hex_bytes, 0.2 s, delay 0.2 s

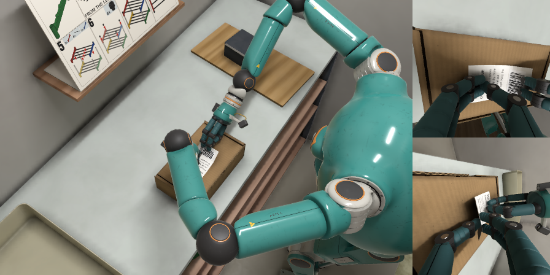R 7 1083 717, -49 57 -66, -41 -82 -40, 0, tips 0 -8 145, 12 4 146, -12 6 145. L -40 1102 648, 14 96 25, 55 -29 78, 0, tips 0 6 145, 12 -1 145, -12 -1 145. Base. Camera 1195, 0 82 57, 100 0 0

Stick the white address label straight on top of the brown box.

800800800800800800FFF8007A683380083681280083E8197FA7F4808800800800FFF8008008008008008008007F27F9800800800
